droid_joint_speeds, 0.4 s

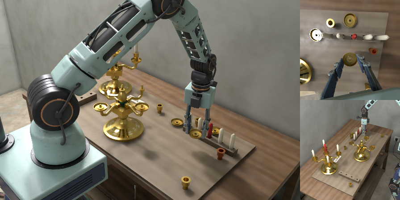R joints 20 47 17 98 -20 38 -10, 544 -68 904, 1 0 -100, 31 -95 0, 49. Torso joints 441. Base. Camera -275 -616 1613, 62 60 -51, 70 -71 1

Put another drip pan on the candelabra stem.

[-0.10, -0.46, 0.15, 0.21, 0.13, 0.25, 0.04, 0.69, 0.000, 0.000, 0.000, 0.000]
